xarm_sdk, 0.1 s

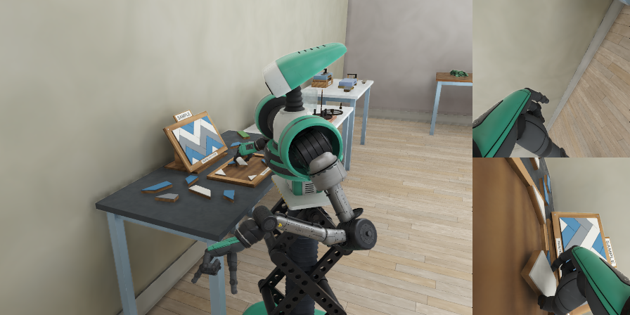R 120 -672 36, 27 -59 -76, 96 16 21, 30, tips 15 15 125, 15 75 126, 6 45 63, -10 43 56, -22 41 51. L 359 436 113, 33 55 -76, -86 51 0, 72, tips 15 12 123, 15 -105 124, 6 -43 74, -10 -40 66, -22 -39 60. Base. Camera 398 1249 773, -12 -93 -35, -99 14 -3
right.set_servo_cartesian([120.1, -672.3, 35.7, 164.4, 37.7, 89.9])
right.set_gripper_position(269)
right.move_thumb(14.8, 14.5, 124.5)
right.move_index(14.9, 74.7, 125.5)
right.move_middle(6.3, 45.1, 63.0)
right.move_ring(-9.9, 43.0, 56.2)
right.move_little(-21.9, 41.3, 50.8)
left.set_servo_cartesian([359.5, 435.7, 112.6, -179.9, 40.2, -120.7])
left.set_gripper_position(634)
left.move_thumb(15.1, 12.3, 123.0)
left.move_index(15.0, -105.4, 123.6)
left.move_middle(6.1, -43.2, 74.4)
left.move_ring(-9.8, -40.2, 66.0)
left.move_little(-21.6, -38.8, 60.0)
base.move(0.0, 0.0, 0.0)

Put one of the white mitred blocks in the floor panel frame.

right.set_servo_cartesian([120.2, -672.2, 36.1, 164.4, 37.7, 89.9])
right.set_gripper_position(285)
right.move_thumb(14.8, 12.5, 124.5)
right.move_index(14.6, 75.1, 125.4)
right.move_middle(6.3, 45.2, 63.0)
right.move_ring(-10.1, 42.8, 56.0)
right.move_little(-21.5, 41.3, 50.7)
left.set_servo_cartesian([359.6, 435.8, 112.5, -179.9, 40.3, -120.6])
left.set_gripper_position(633)
left.move_thumb(15.0, 11.9, 123.1)
left.move_index(14.9, -105.7, 124.2)
left.move_middle(6.1, -43.2, 74.3)
left.move_ring(-9.9, -40.3, 65.9)
left.move_little(-21.2, -38.8, 60.3)
base.move(-0.1, -0.1, 0.0)
